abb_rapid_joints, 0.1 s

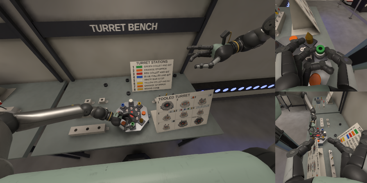R joints 124 70 -115 82 -73 72 117, 517 -335 488, 1 90 -44, 100 0 2, 36, tips 0 -28 145, 23 102 129, 0 26 146, -23 103 129. L joints 62 50 -103 107 -24 24 126, 369 13 117, -21 -86 -47, -97 24 -1, 18, tips 0 17 144, 23 -51 147, 0 -19 145, -23 22 97. Torso joints 850. Base. Head -5 50. Camera 132 -8 752, 64 -5 -77, -9 -100 0
T_ROB_R: MoveAbsJ [124.1,70.0,-115.3,81.7,-72.9,71.6,117.0], vmax, fine, tool0;
T_ROB_R: g_MoveTo 35.5;
T_ROB_R: Set_thumb [0.0,-27.5,144.5];
T_ROB_R: Set_index [23.0,102.2,129.2];
T_ROB_R: Set_middle [0.0,25.7,146.3];
T_ROB_R: Set_ring [-23.0,102.7,129.1];
T_ROB_L: MoveAbsJ [61.8,49.8,-103.2,106.7,-23.7,24.0,126.2], vmax, fine, tool0;
T_ROB_L: g_MoveTo 17.9;
T_ROB_L: Set_thumb [0.0,16.5,143.6];
T_ROB_L: Set_index [23.0,-51.1,146.7];
T_ROB_L: Set_middle [0.0,-19.1,144.8];
T_ROB_L: Set_ring [-23.0,21.7,97.4];
Set_torso [849.6];
Set_base [0.0,0.0,0.0];
Set_head [-4.9,50.0];

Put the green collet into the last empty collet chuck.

T_ROB_R: g_MoveTo 35.7;
T_ROB_R: Set_index [23.0,101.8,129.9];
T_ROB_R: Set_middle [0.0,25.7,146.2];
T_ROB_R: Set_ring [-23.0,102.4,129.7];
T_ROB_L: MoveAbsJ [61.7,49.7,-103.2,106.5,-23.7,24.0,126.1], vmax, fine, tool0;
T_ROB_L: g_MoveTo 3.2;
T_ROB_L: Set_thumb [0.0,-1.5,135.3];
T_ROB_L: Set_index [23.0,-51.1,146.6];
T_ROB_L: Set_middle [0.0,3.7,135.3];
T_ROB_L: Set_ring [-23.0,21.7,97.3];
Set_head [-4.8,50.0];
